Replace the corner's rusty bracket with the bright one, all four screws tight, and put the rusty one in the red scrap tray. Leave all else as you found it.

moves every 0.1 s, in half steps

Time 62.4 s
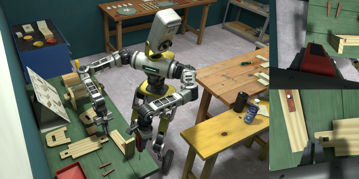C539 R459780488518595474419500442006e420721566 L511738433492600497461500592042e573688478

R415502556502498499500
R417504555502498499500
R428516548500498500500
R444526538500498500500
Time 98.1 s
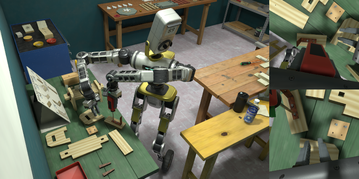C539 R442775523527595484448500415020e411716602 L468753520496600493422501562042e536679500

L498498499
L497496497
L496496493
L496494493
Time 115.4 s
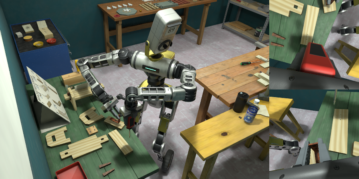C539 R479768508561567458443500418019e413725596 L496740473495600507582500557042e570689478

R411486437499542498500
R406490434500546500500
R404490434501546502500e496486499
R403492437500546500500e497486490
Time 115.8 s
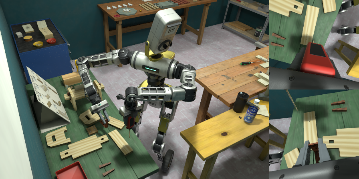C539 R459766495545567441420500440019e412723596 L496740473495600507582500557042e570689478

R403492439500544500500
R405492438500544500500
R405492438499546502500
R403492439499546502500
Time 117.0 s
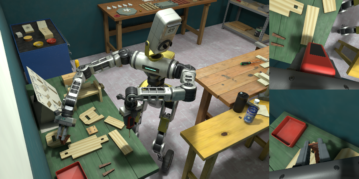C539 R397762457475567430406500534019e418722569 L496740473495600507582500557042e570689478

R449496470500526500500
hold
hold
hold
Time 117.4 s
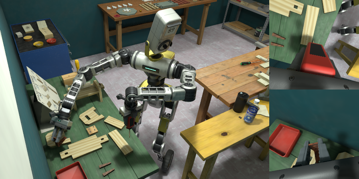C539 R392761455470567432409501541019e421722563 L496740473495600507582500557042e570689478

hold
hold
B502500505
B508500519
R501500498 L501498498 B516501537
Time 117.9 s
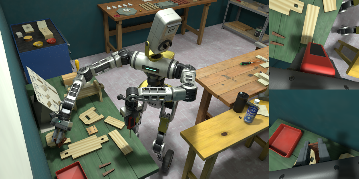C539 R395761451472567431408501539019e421722560 L498740471495600507581500558042e572689478

R505500495 B522501551
R505500495501500502500 B524501556
L502498501 B522501551
B516501537
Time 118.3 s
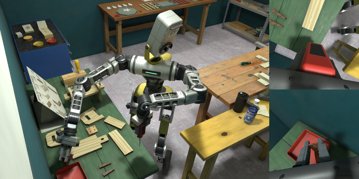C539 R414761420482567428403500524019e423722532 L513740456494600506571500570042e585689475

R499498502 L499496502 B507500518
R497498505
R495498505
hold
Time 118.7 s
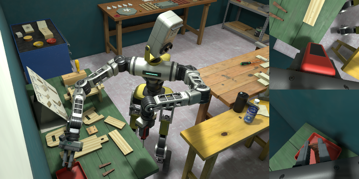C539 R418761416484567427402500521019e424722527 L516740454494600506569500572042e587689475

R500500500
hold
hold
hold
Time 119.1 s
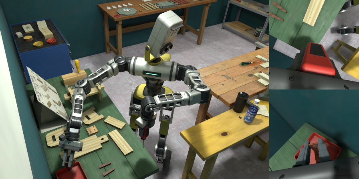C539 R418761416484567427402500521019e424722528 L516740454494600506569500572042e587689475

hold
R501518481
R500538463
R502552462498500501500
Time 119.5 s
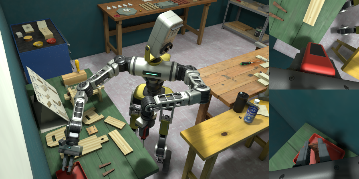C539 R418765412484567428402500521019e428724524 L516740454494600506569500572042e587689475

R502554475
R501556489
R501552496
R500538500
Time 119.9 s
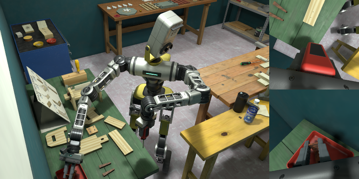C539 R418778408484566427402500521019e434729519 L516740454494600506569500572042e587689475

R500520500500500500523
R500506500
hold
hold
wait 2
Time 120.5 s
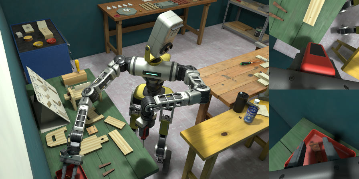C539 R418780408484566427402500521042e435730519 L516740454494600506569500572042e587689475

R504480522
R509462543
R513452565503506497500
R519454578508514490500e438476564
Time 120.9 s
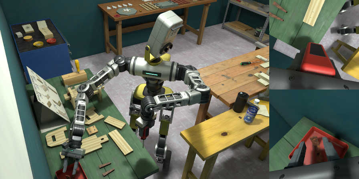C539 R419775414484567427402500522042e425728527 L516740454494600506569500572042e587689475

R522456591510522485500e444472562
R523460602514526482500
R524462605518528481500
R524462605517530479500
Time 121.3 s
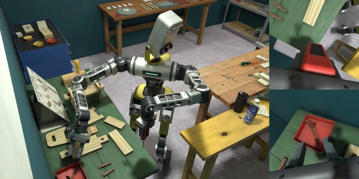C539 R424765437480576438409509540042e415723540 L516740454494600506569500572042e587689475

R526460605517530479500
R526460607517530479500
R528460606517530479500e478472543
R528462606517530479500
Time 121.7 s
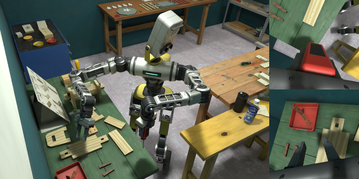C539 R430756459480585451422516560042e410718550 L516740454494600506569500572042e587689475

R525462603518528481500
R523466595516526483500
R516478560510516489500
R506492523505506495500
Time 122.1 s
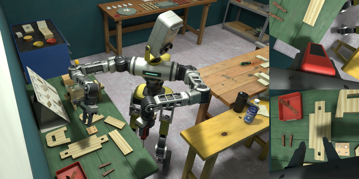C539 R434750477482591463435518574042e407715558 L516740454494600506569500572042e587689475

hold
hold
B499500499
B496500489
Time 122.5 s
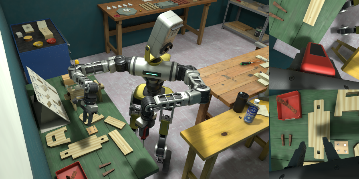C539 R434750478483592464436517575042e407715558 L516740454494600506569500572042e587689475

B489500472
L497496503 B482501454
R497498505 B478501444
R499498504500502500500 B478501443
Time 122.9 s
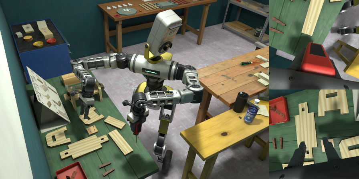C539 R426750497479592466445517582042e408715579 L504740464495600507577500564042e577689476

B480501451
R501500498500500500500 B486501465
B494500484
R501500496 L503500497
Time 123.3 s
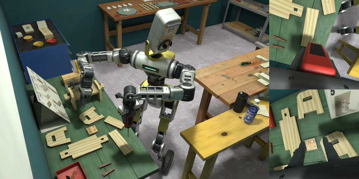C539 R420749515475592468454518587042e412715599 L494740474496600507584500555042e568689478

R501502496
hold
hold
hold
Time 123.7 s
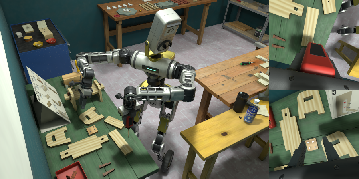C539 R420749514475592469454517587042e411715598 L495740473495600507583500555042e569689478

hold
hold
R479490539503508495500
R457484578506516490500
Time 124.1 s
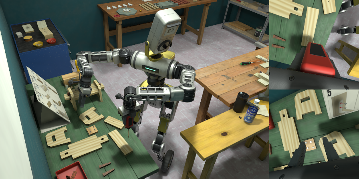C539 R417748519476593471458517589042e411714600 L495740473495600507583500555042e569689478

R446488599508522490500
R446496601508522490500
R446500599507522488500
R446500599507522488500
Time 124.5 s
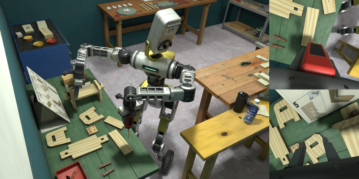C539 R406747540480596479474515595042e414710620 L494740473495600507583500555042e569689478

R446500601507522488500
R446500601508520490500
R446502599508520490500
R448502599509522487500
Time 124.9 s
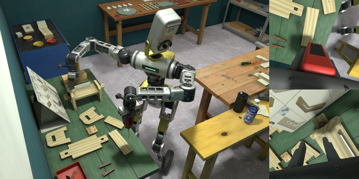C539 R395748562485598487490512599042e421705636 L495740473495600507583500555042e569689478

R448500599509522487500
R446500599508522490500e527492538
R446502601508522490500
R448502599507522488500
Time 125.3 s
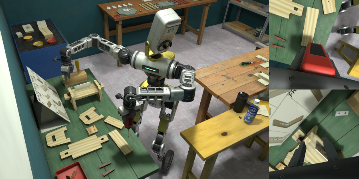C539 R383748583492600494507507600042e427702645 L495740473495600507583500555042e569689478

R450508598509520487500
R450520594508520490500
R460542575506516492500
R472564551505512495500
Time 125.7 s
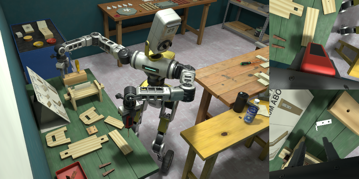C539 R374754600500600499520501598042e429700647 L495740474495600507583500555042e569689478

R486582524
R496584507
R500554500
R500518500
